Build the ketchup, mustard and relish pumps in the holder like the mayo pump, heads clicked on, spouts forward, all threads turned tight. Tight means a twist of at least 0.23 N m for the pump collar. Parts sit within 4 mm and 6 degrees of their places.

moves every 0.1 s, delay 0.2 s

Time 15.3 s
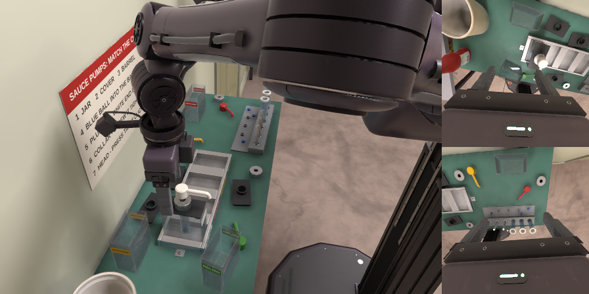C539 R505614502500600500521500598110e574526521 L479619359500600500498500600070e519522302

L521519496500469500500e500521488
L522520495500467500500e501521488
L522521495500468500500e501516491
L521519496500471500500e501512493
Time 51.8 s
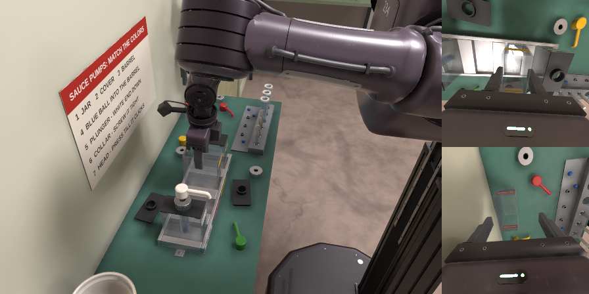C539 R483643505500600500597500475092e551542512 L488649419497599511522490597048e500539349

L504499495
L503499496
L502500498498500499500
L502500500496500498500
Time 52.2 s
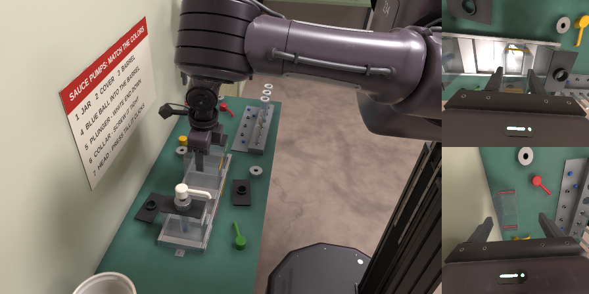C539 R483643505500600500597500475092e551542512 L488649418497599511522490597048e499540348

L502500501496500498500
L502501501496501498500
L501502502495500498500
L501503502495500498500
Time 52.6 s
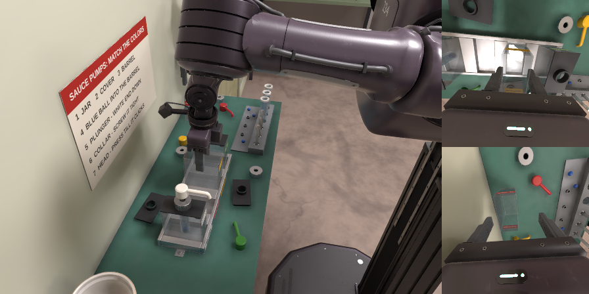C539 R483644505500600499597500475092e551542512 L488650418498600507521494597048e500540351

L501504502
L501506501499500499500
L500506500
L500506499
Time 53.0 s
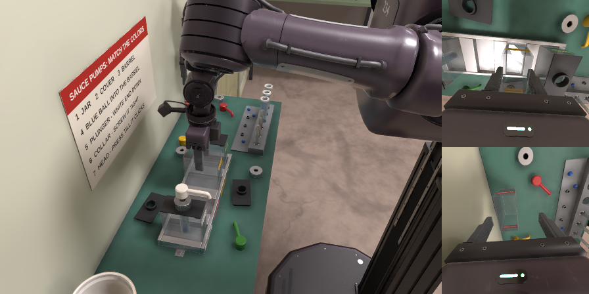C539 R483643505500600500597500475092e551542512 L488652420500600501522500598048e500542358

L501505499
L501503499
hold
hold
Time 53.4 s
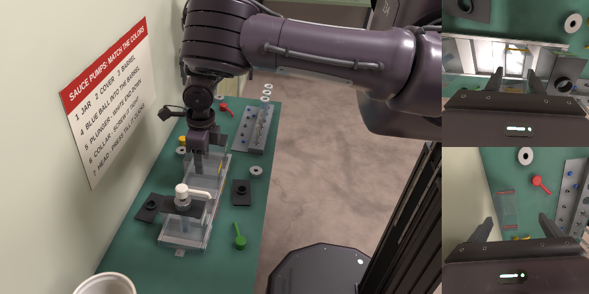C539 R483643505500600500597500475092e551542512 L488655420500600500522500598048e500543358

L501501499500500500521
hold
hold
hold
hold
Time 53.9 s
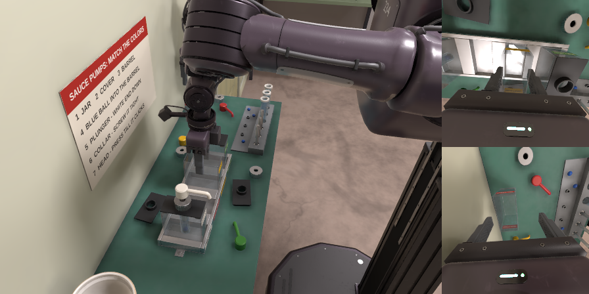C539 R483643505500600500597500475092e551542512 L488655420500600500522500598048e500543358

hold
R501501499 L501496498
R500505499 L501490498
R500511499e496513499 L501482499
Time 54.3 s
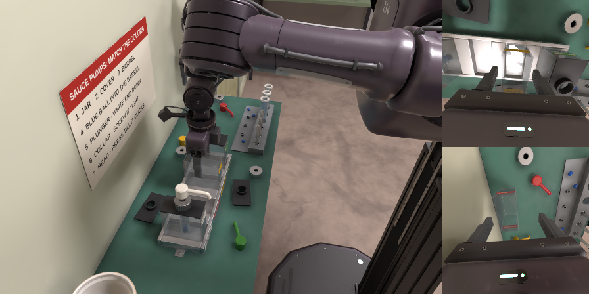C539 R483644505500600500597500475092e551542512 L488655420500600500522500598069e500543358

R501516499e496518499 L500474499
R501519499e494515496 L500467497e503479494
R500517498 L500461494
R501513499 L499461487
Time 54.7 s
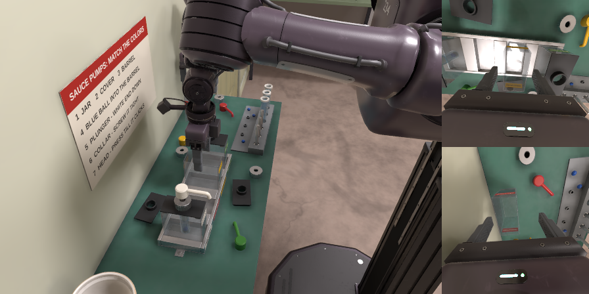C539 R483650506500600499597500474092e549548511 L488646420500600500522500598069e501536356

R502509499 L497467478
R501504499 L493475468
L490482458
R501500499 L489486452
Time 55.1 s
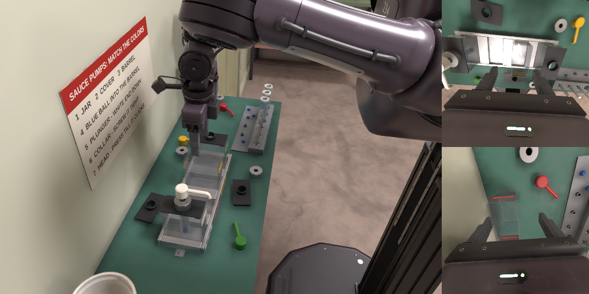C539 R483655505500600499597500475092e549550511 L487632415500600500522500598069e502529349

L489488450e509489461
L489489449
L489490450
L488490449
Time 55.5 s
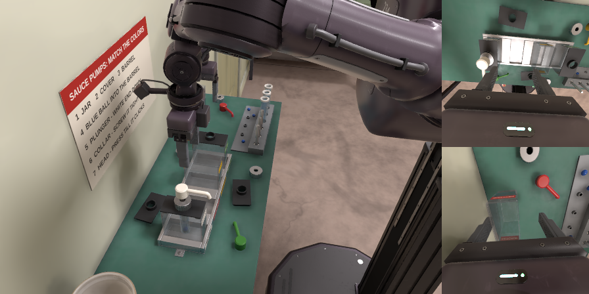C539 R482656505500600500597500475092e548550511 L482625395500600501522499598069e505524331

L488490449
L489490449e514507466
L489490450
L488489450
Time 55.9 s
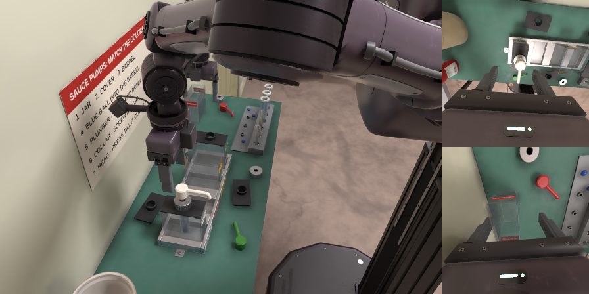C539 R482656505500600500597500475092e548550511 L476621373500600501522499598069e512522313

R501499499 L489489451
L490490455
L491492460
L493493466
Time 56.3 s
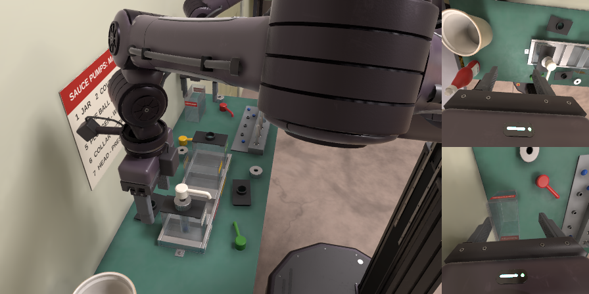C539 R482656505500600500597500475092e548550511 L470616349500600501522499598069e521525297

L494494473e505498496
L496495481
L498496488499500501500
L499498493
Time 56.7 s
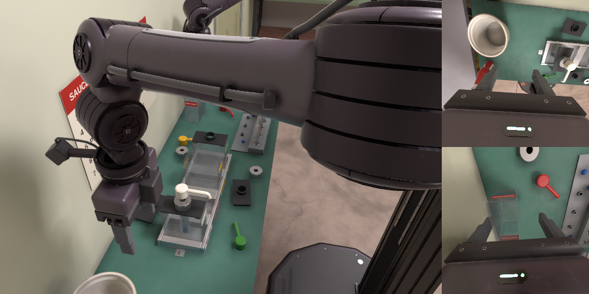C539 R482655505500600500597500475092e548550510 L466613335500600501522499598069e525525293

hold
L501499499
hold
hold
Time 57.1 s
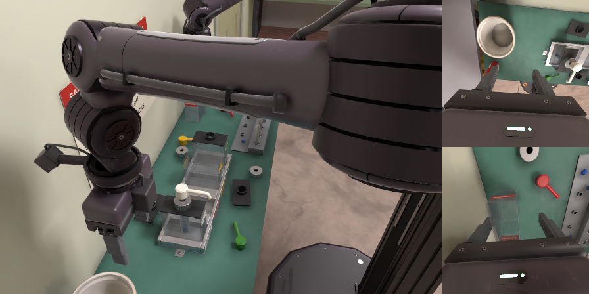C539 R482656505500600500597500475092e548550510 L465613332500600500522500598069e526525292

hold
hold
R502499501 L501499501
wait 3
R501500500500501501460
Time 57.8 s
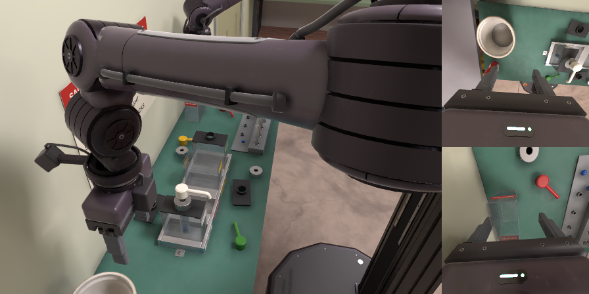C539 R483655505500600500597500475092e548550511 L465613332500600500522500598069e526525292

R501500500500501501460
R501499500500500500460
hold
R501499500500500500460
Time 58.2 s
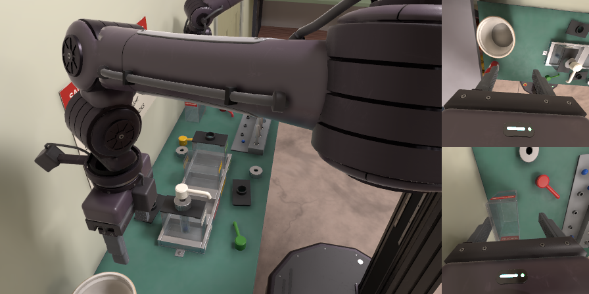C539 R482656505500600500597500474085e549550511 L465613332500600500522500598069e526525292

hold
hold
hold
hold
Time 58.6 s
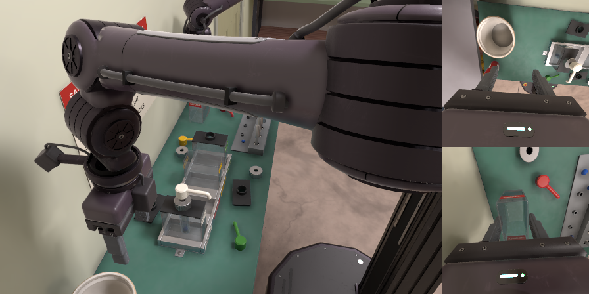C539 R482656505500600500597500474052e549550511 L465613332500600500522500598069e526525292

hold
R502496500500500500496
R502491499
R501482498500499500500
R501473496500498500500
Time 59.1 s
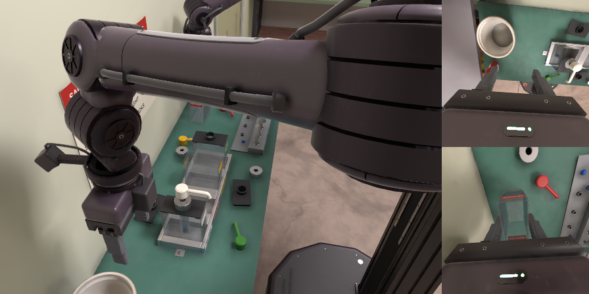C539 R483655505500600500597500474048e549550511 L465613332500600500522500598069e526525292

R501467489500495501500
R501465480501491501500
R502467468501486500500
R502471456501481500500e492482490
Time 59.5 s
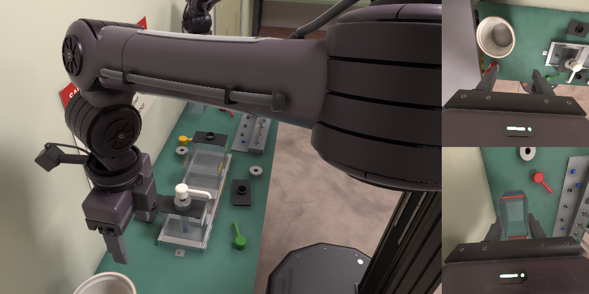C539 R483641500499600500598501482048e552543513 L465613332500600500522500598069e526525292

R501475447501477501500e489484487
R501476442501475502500e487485484
R502477441500474502500e485485481
R503478441500474501500e483486478
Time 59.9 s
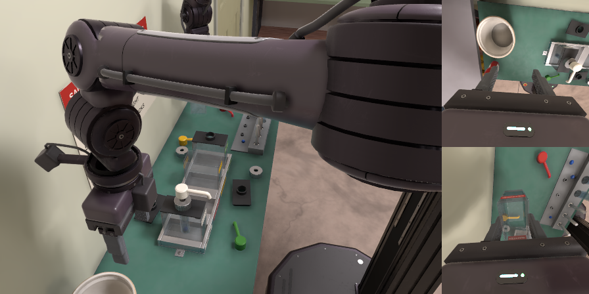C539 R482630478497600501599503515048e548535508 L465613332500600500522500598069e526525292

R503481440500474501500e481489475
R502485439500473502500e480490471
R502490438499473502500e480492469
R502494438499473502500e480494466
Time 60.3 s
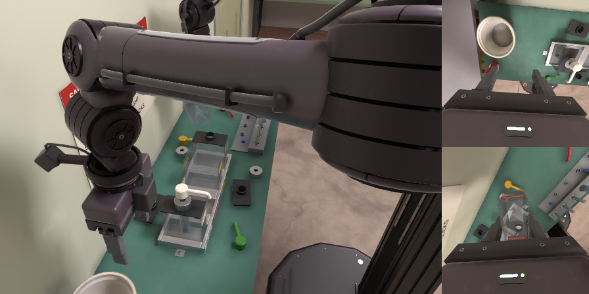C539 R483622451494600500584505553048e541529498 L465613332500600500522500598069e526525292

R502497438499473502500
R502499440499473502500
R502502444499475502500
R503506451499478501500
